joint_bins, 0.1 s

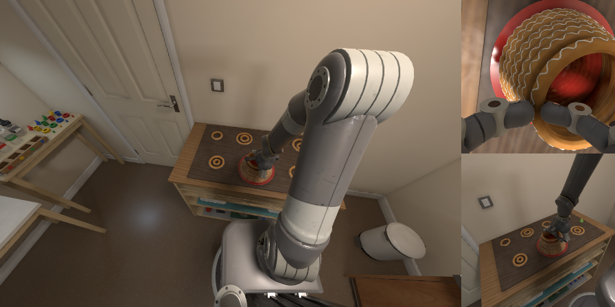R joints 9 21 8 136 -13 13 3, 483 -13 129, 21 1 -98, 98 1 21, 5, tips 0 -16 157, 30 106 172, 0 13 161, -30 95 176. Torso joints 860. Base. Camera 14 156 871, 61 0 -79, 0 -100 0

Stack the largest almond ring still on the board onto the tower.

127 130 127 128 128 125 130 0 128 128 128 128 128 128 128 128 128 128 128 128 128 128 128 128
